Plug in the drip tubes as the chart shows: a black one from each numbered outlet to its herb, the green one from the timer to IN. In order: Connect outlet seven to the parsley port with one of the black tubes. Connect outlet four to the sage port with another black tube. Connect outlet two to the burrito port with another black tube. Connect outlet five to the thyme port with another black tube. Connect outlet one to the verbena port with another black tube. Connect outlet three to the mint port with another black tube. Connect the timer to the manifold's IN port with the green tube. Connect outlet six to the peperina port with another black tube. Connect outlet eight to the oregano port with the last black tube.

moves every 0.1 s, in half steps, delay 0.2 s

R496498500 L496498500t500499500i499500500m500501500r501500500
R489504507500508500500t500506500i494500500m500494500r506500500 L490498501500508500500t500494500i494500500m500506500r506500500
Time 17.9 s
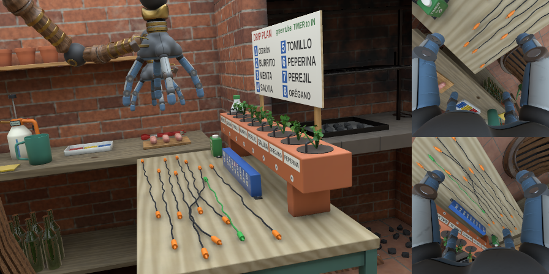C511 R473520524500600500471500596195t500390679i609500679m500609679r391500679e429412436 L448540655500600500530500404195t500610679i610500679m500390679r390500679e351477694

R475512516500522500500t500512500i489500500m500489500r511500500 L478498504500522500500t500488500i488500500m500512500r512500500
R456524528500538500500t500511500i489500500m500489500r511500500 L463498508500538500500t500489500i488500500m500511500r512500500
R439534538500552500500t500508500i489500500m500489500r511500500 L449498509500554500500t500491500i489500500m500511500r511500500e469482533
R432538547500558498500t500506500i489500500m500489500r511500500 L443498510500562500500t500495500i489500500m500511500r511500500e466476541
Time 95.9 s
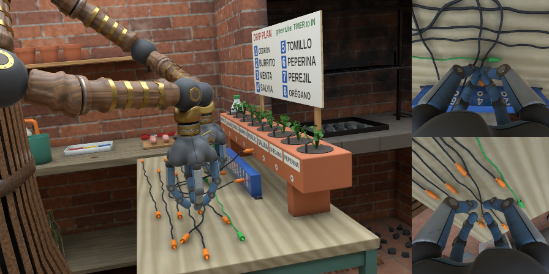C511 R491592482500600500524500403026t500477679i523500679m500523679r478500679e409498422 L502596573505600501416504554002t500511677i511500677m501489677r489502677e439483647

R496512501
R496502503
hold
hold
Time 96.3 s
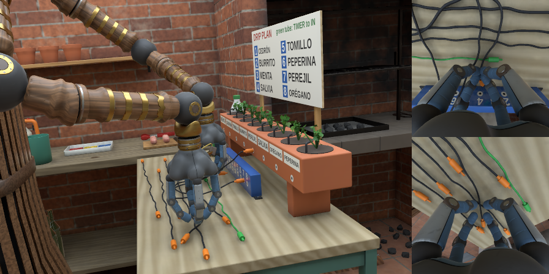C511 R491596481500600500525500403026t500477679i523500679m500523679r478500679e408499423 L503596573505600501416504554002t500511677i511500677m501489677r489502677e439483647

hold
hold
hold
R496496503 Lr516498490
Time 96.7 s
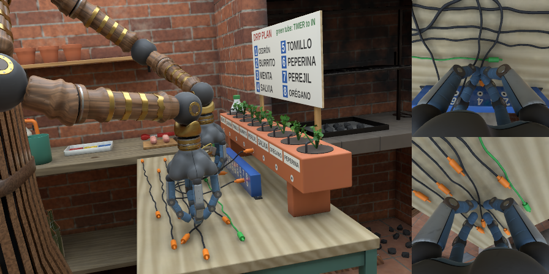C511 R491596481500600500525500403026t500477679i523500679m500523679r478500679e408499423 L503596573505600501416504554002t500511677i511500677m501489677r489502677e439483647

Re510496498
hold
hold
hold
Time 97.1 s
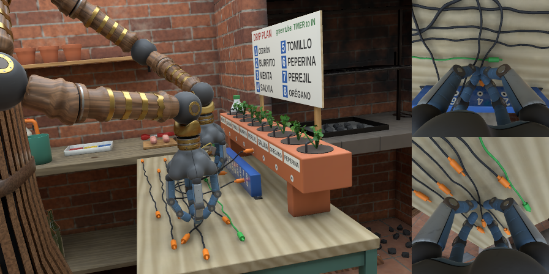C511 R491596481500600500525500403026t500477679i523500679m500523679r478500679e408499422 L502596573505600501416504554002t500511677i511500677m501489677r489502677e439483647

L500498502501504496500
L505496503502510491500
L509494506501516487500
L512494508501520485500
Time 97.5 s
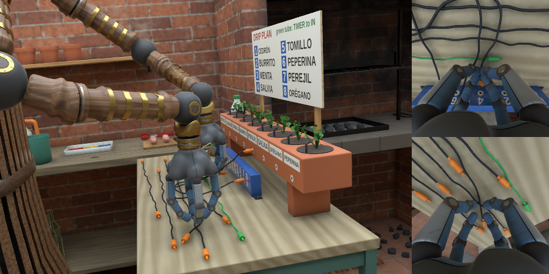C511 R491596481500600500525500403026t500477679i523500679m500523679r478500679e408499422 L503596573508600502418506557002t500511677i511500677m501489677r489502677e439483648

L511498506501516487500t500488493i482500489m499518489r518498489
L511502504500510492500t500485491i479500486m499522486r522498486
L511502504t500486491i480500486m499521486r521498486
L509502504500502498500t500489494i484500490m499516490r516498490
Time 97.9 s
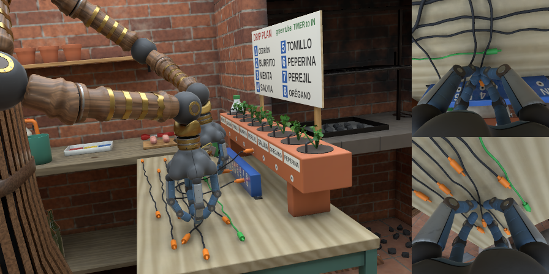C511 R491596482500600500525500403026t500477679i523500679m500523679r478500679e408499422 L507596574517599501426512566002t500511677i511500677m501489677r489502677e439482650

L507502503
L509500502501500496500
L509498504501498494500m499517490
L511496504501496494500
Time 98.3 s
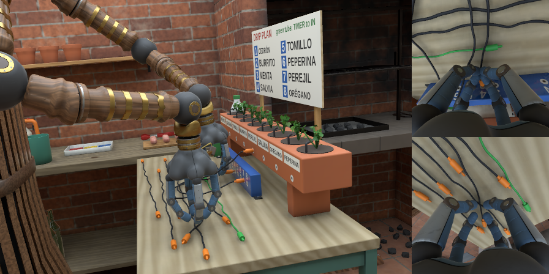C511 R491596481500600500525500403026t500477679i523500679m500523679r478500679e408499422 L509596575518598501427513567002t500511678i511500677m501489677r489502677e439482649

L513496505501496494500t500486491i480500487m499521487r520498487e505496495
L518498506500494492500t500483489i476499484m498524484r524498484e505496495
L518498506500494490500t500480486i472499480m498527480r528497480
L520498508500494490500t500477484i469498477m498530477r531497477
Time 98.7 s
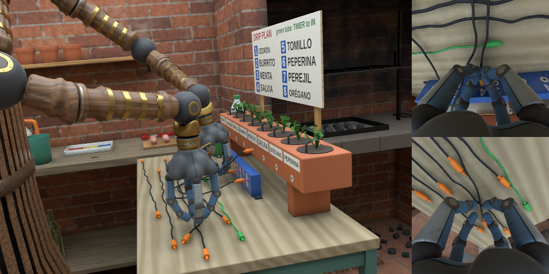C511 R490596481500600500525500403026t500477679i523500679m500523679r478500679e408499422 L511596575522597502425516565001t500512678i511502677m502491677r490503677e439482649

L520498510500494492500t500475482i466498473m498533474r534497473
L516498509501496494500t500474481i465498471m498534472r535497472
L514498507t500477484i469497477m498529478r530496477
L514498507501498496500t500480487i474497482m498524483r525496482
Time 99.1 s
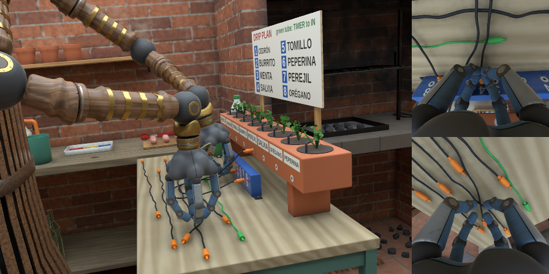C511 R490596481500600500525500403026t500477679i523500679m500523679r478500679e409499422 L513596575526596503424519562001t500512678i510503677m502492676r490504677e438483649

Lt500484490i479497486m497519487r520496487
Lt500488493i484497490m497514491r515496491
L511496506t500492495i490497494m497508495r509496495
L505496505t500495498i495497498m497503499r504496498
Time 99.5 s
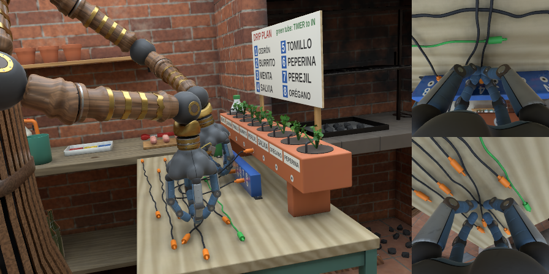C511 R490596481500600500525500403026t500477679i523500679m500523679r478500679e409499422 L513596575527596503424519562001t500513679i511503677m503492676r490504677e438483649

L499498504i495497498
L496498503t500498498i499496499m498499500r501496499
L496498503t500504499i505497500m498492501r494497500
Lt500509500i510497501m498488502r489497501
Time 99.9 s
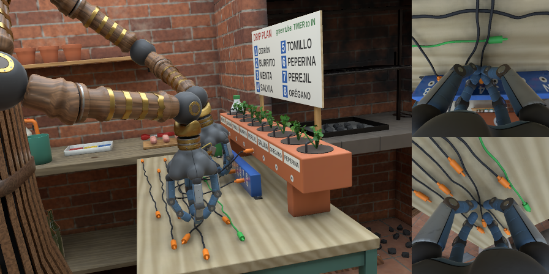C511 R491596482500600500525500403026t500477679i523500679m500523679r478500679e409499422 L512596575528596503424520562003t500514679i512503678m502490677r488503678e438483649

Li510497501m498488502
Lt500507501r489497503
L496498503t500502500m500497500r492497502
L494490501i501500500r497499501
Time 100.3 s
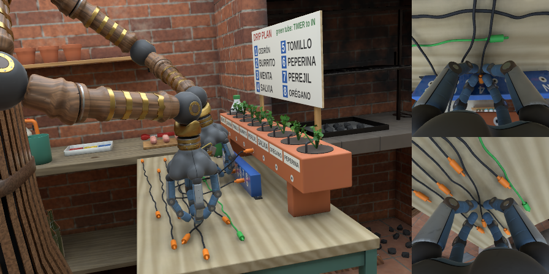C511 R491596481500600500525500403026t500477679i523500679m500523679r478500679e409499422 L513596575528596504424520562024t500522679i522500679m500478679r478500678e438484650

L490480500r501500500
L485464499499500504500r502501500
L479450498500500508500e513476516
L477436499498500519500e521466514
